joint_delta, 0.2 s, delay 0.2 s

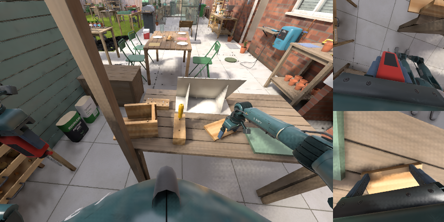R joints 53 38 -65 52 -113 72 -14, 543 -370 30, 2 1 -100, -42 91 0, 110. L joints 110 96 -97 128 -83 101 -147, 293 399 320, 0 -2 -100, 1 -100 2, 42. Torso joints 481. Base. Head 0 44. Camera 108 3 633, 72 0 -69, 0 -100 0

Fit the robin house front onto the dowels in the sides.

R491498482477517478305501 L502491502498504504507490 T499 B500500500
